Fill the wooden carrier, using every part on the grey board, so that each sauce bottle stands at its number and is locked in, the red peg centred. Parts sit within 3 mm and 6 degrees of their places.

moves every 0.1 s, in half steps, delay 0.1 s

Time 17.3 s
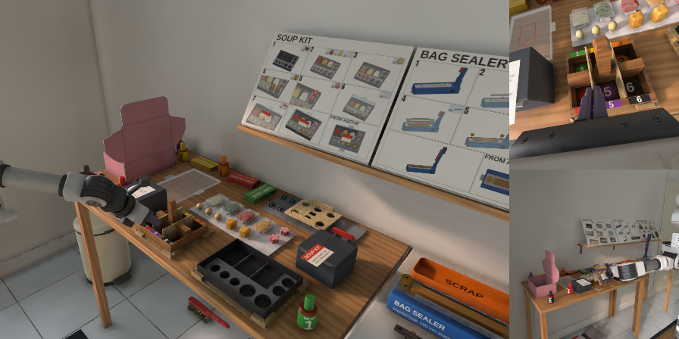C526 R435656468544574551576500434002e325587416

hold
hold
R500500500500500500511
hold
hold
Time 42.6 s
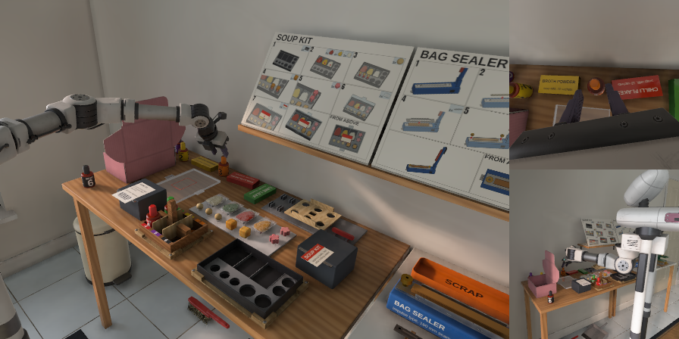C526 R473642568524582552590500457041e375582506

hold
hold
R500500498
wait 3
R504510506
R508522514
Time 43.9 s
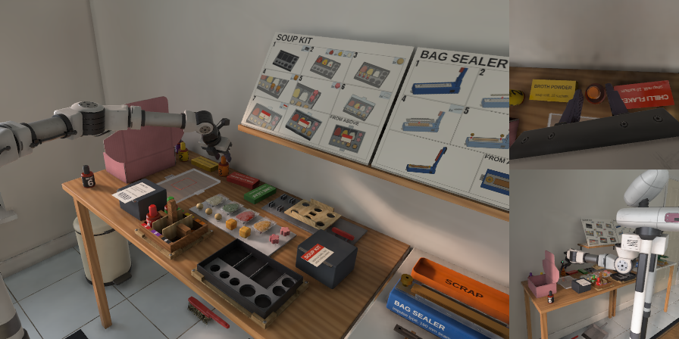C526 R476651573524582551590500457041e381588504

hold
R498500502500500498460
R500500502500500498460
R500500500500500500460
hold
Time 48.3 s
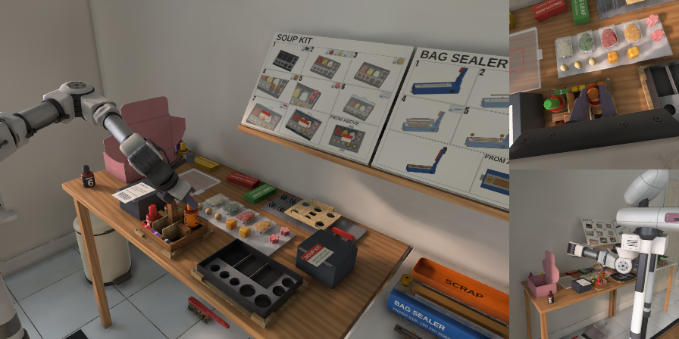C526 R461643471538582544576500435019e375574506

R500532500
R500520500
R500510500
R500504500500500500511
hold
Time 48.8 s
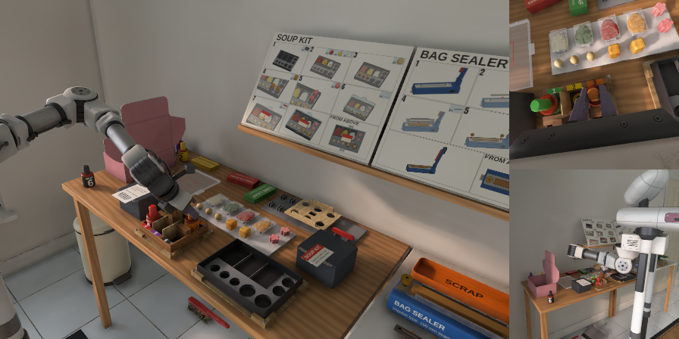C526 R461648471538582544576500435019e376577506

hold
hold
hold
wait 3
R500472500
R502444504
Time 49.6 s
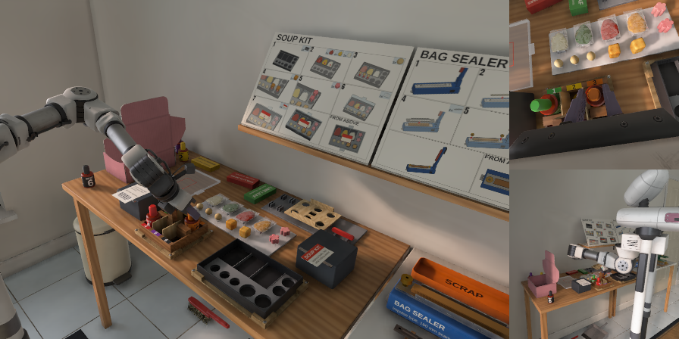C526 R461648471538582544576500435030e376576506

R507432522496502504500
R513430544492502508500e464468507
R518436565490500508500e462476507
R522446577490500510511e470482505
R522452583490500510500
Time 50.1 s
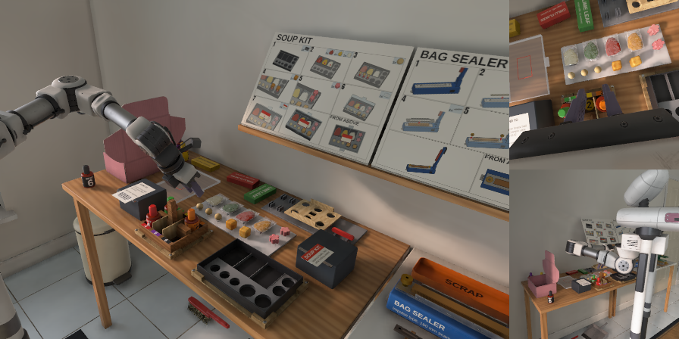C526 R464630482534586539576500435030e368568507

R518452583490500508500
R516452582492500508500
R514452584492500508500
R514454584492500506500
R514454586492500506500
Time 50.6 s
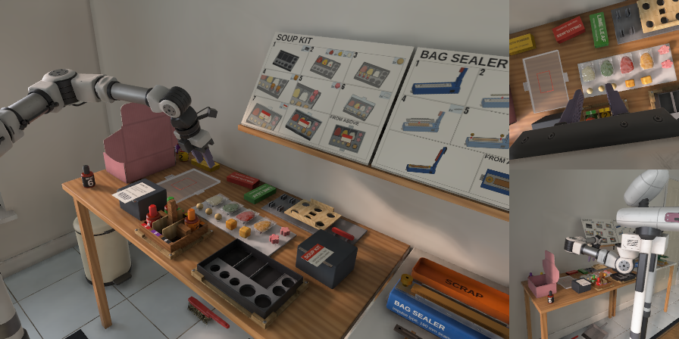C526 R469617504526592530576500435041e365564507

R514454586492500508500
R514454584492500508500
R516456584492500506500
R516456586494500506500
R518458587494500508500
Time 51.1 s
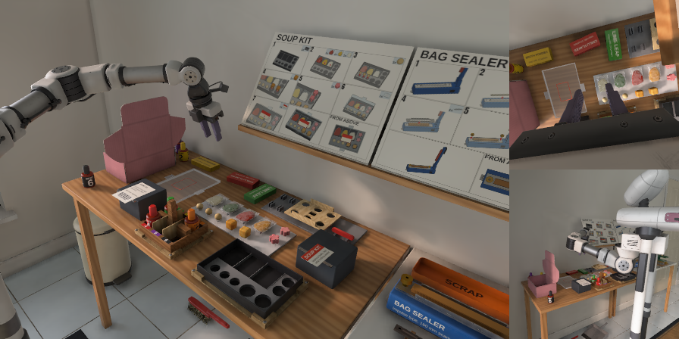C526 R472605528520596522576499435041e373561504

R518458585494500508500
R516464576494500506500
R512470562496500504500
R507484536498500504500
hold
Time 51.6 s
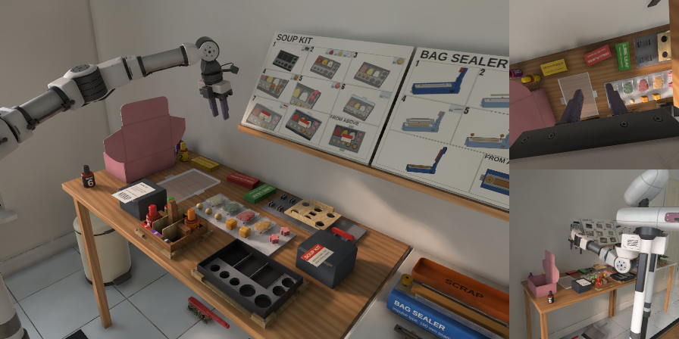C526 R476596547514598515575499434041e391559496

hold
R500500502
hold
hold
hold
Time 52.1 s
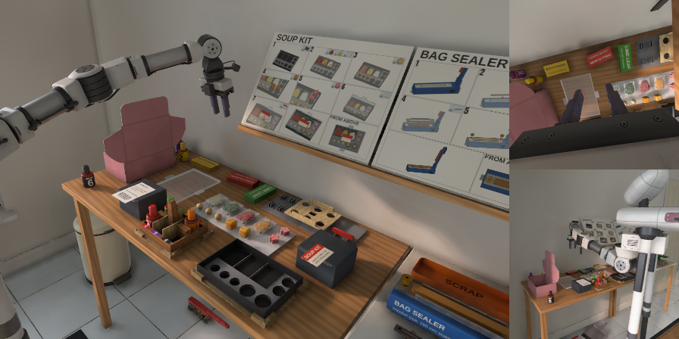C526 R476595548513598516575500434041e391559496

B502502500
B505507500
B510513500
R498500502 B514518500
B518522500
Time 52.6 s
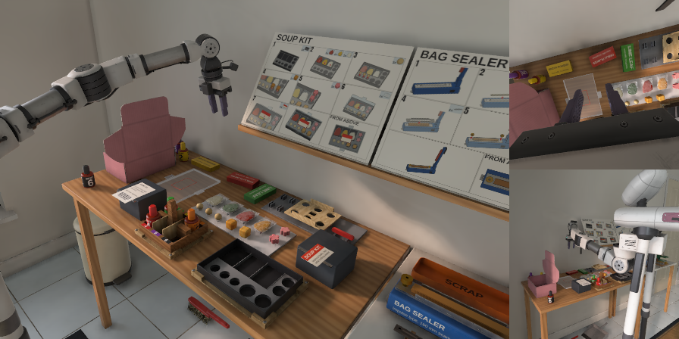C526 R472595553513598516575500434041e388559501

B521527500
B524531499
B526534499
B528537500
B530539500
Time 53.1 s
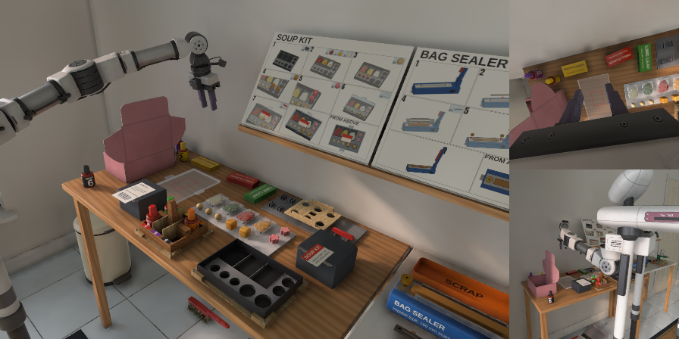C526 R460595570513598516575500434041e375559518

B532541500
B533542500
B534543500
B534543499
B533542499
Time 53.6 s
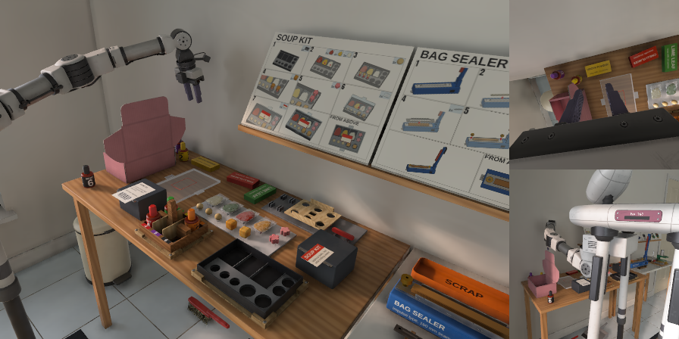C526 R443595593513598516575500434041e358559542

B531540500
B529538500
B528536500
B526533500
B522529500
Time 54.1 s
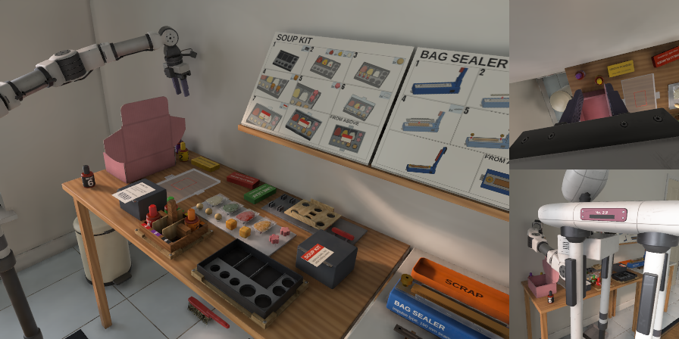C526 R428595614514598516575500434041e343559563

B519524500
B516520499
B512516499
B508511500
B504505501
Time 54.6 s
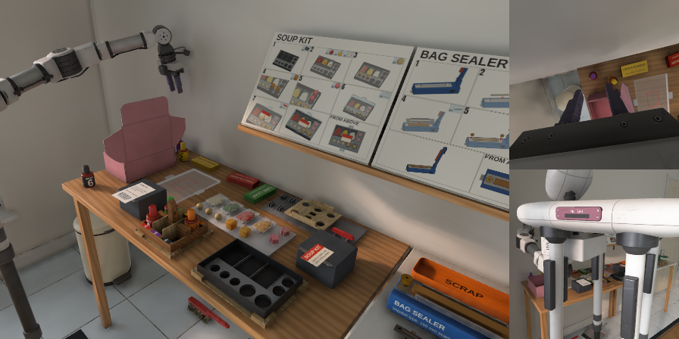C526 R420596625514598516575500434041e335559573

hold
hold
R498528498
R496556498
R496582502
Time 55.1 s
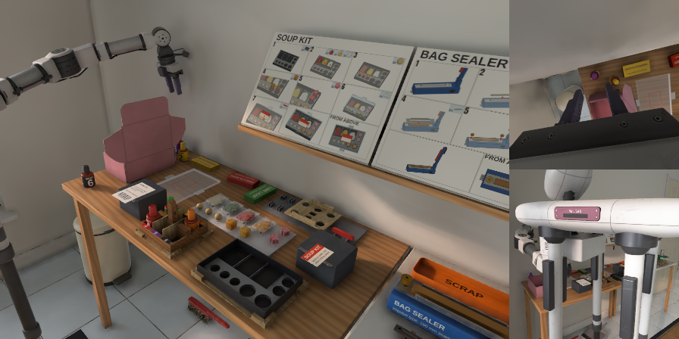C526 R420601624513598516575500434041e333562575

R498592500
R498598498
R498596498
R498598500500498500500
R500596500
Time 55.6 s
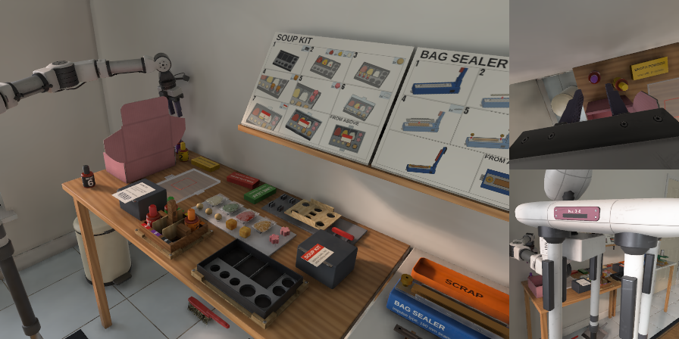C526 R419627624513598516575500434041e328574580

R500584500
R498566500
R498536500
R500512500
hold
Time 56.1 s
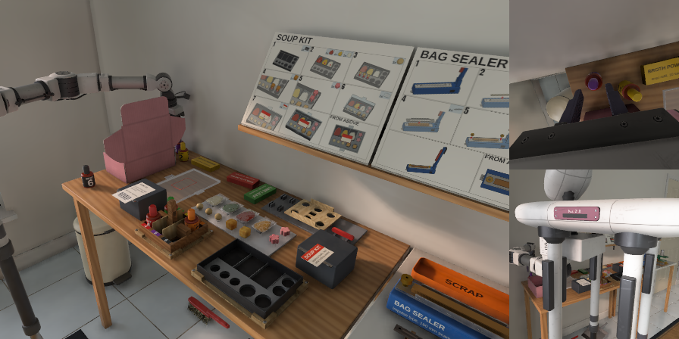C526 R419642624513598516576500434041e327581580

hold
hold
hold
R498498502
R498498504
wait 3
R500512502
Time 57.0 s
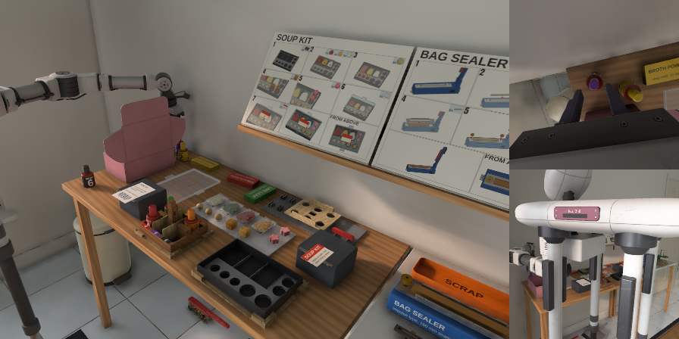C526 R419641624513598516576500434041e327581580

R502526504
R504540506
R506544508
R506536506
R504522504
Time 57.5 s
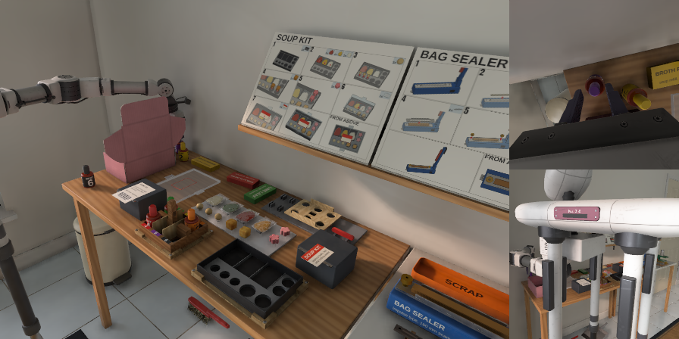C526 R420650626513598516576500434041e330585579

R502510502
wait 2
R500500500500500500460
R500500500500500500460
R500500500500500500460
hold
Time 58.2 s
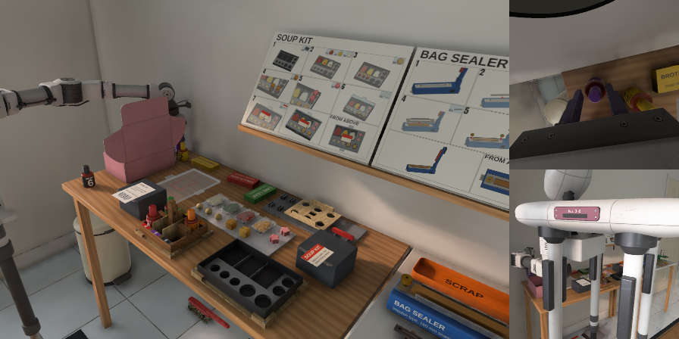C526 R420652626513598516575500434041e331586579

R500500500500500500460
hold
hold
hold
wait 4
R500482500
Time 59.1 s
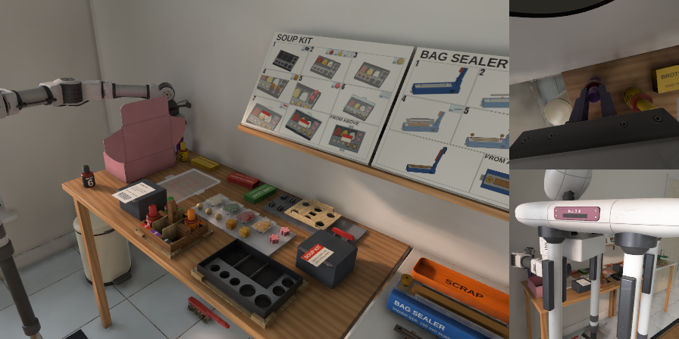C526 R420652626513598516575500434019e331586579

R500460498
R500426498
R502402496500498500500
R506390490500494500500
R510392484500492500500
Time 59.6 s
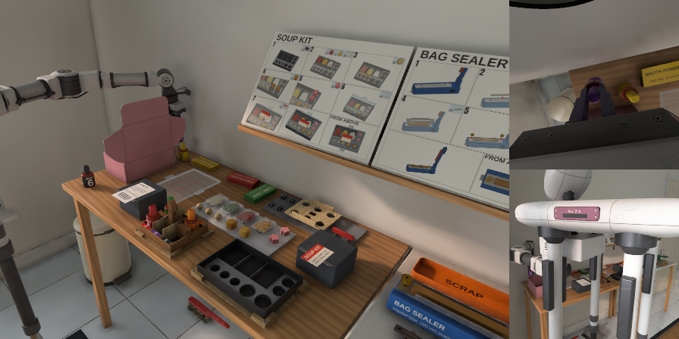C526 R421632625513598516577500436019e330576579

R513394482500488500500
R517396476498484500500
R525398467500480500500
R529404461500476500500
R533412453500470500500
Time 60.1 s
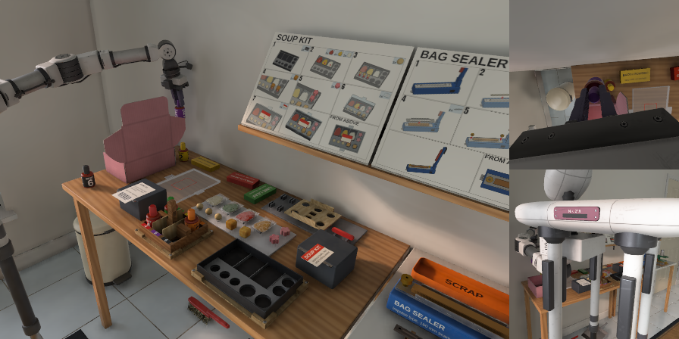C526 R426604618511598518586500450019e338562572

R536422445500466500500
R532438435500464500500
R526456429498462500500
R516472424498462502500
R510486418500462502500
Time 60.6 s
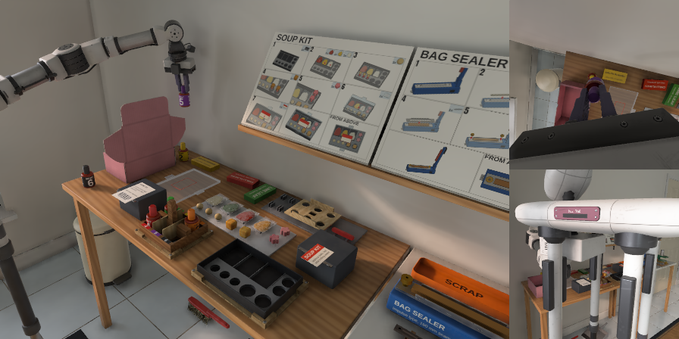C526 R434589600504598520598500482019e348553562

R504494412500462500500
R501500410498462500500
R497508408498462500500
R495512404498462500500
R491514402498462500500
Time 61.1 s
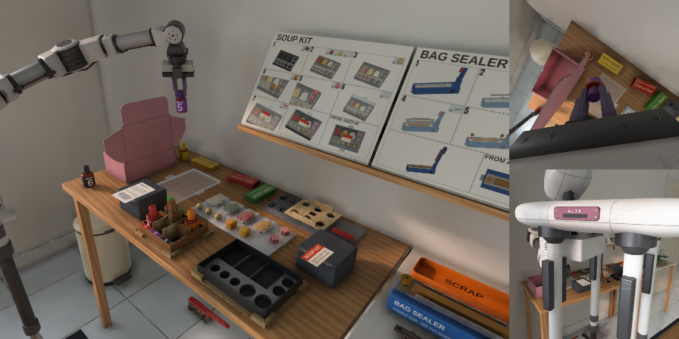C526 R434589576497598521599500517019e348551561

R491518402498462502500e508508494
R489522400498462502500
R489526400498462500500
R485528400500462500500
R483530395498462502500
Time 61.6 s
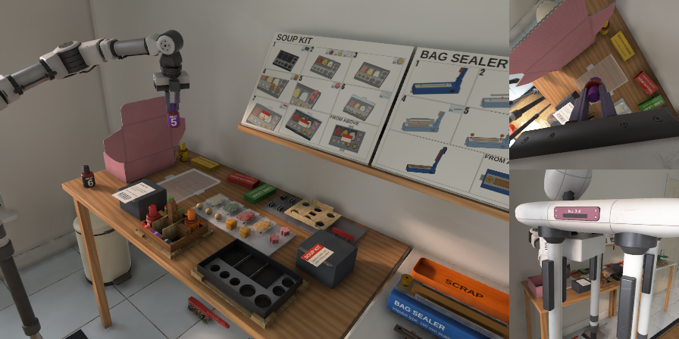C526 R431595549490598519586499550019e351552559

R483532395498462502500
R485532398498462500500
R485532396500462500500
R483534395500462500500
R485534398498462500500
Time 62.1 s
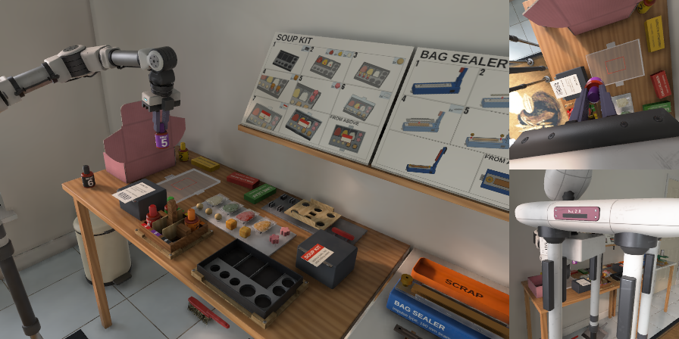C526 R427604520484598514564499577019e357555554

R487534400498462502500
R489532400498462502500
R489530400500462500500
R491530404500462500500
R493530406500462500500
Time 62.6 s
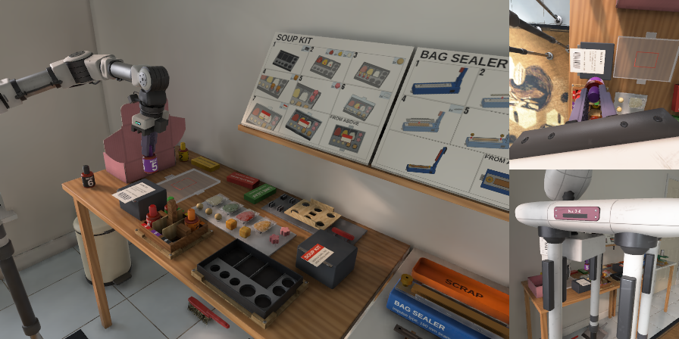C526 R424613493480598507533500594019e365558545

R499528410498462500500
R502526414498462500500
R506524420500460500500
R514522426500462500500
R528516443500462500500
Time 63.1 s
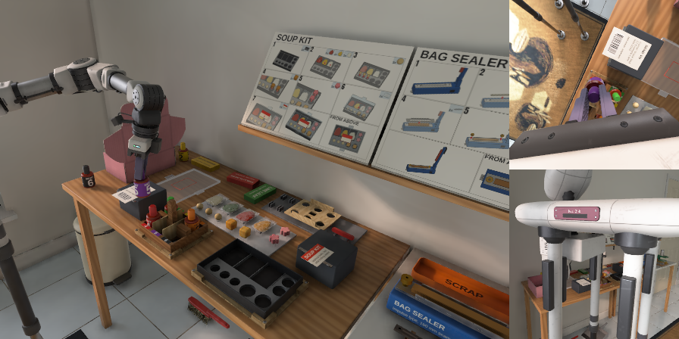C526 R425620470479598500498500600019e372562533

R541512461500462500500
R547514477498462500500
R542522487498462500500
R534532495500462500500
R526542495500464500500
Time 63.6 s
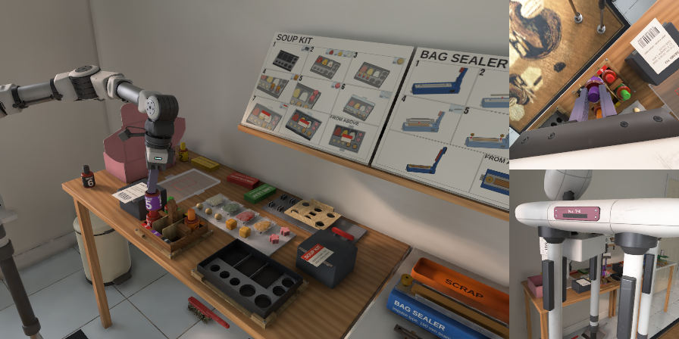C526 R436626464480598492462500593019e377566525

R516548496500466498500
R508546498500470500500
R504526500500482500500
R502508500
hold
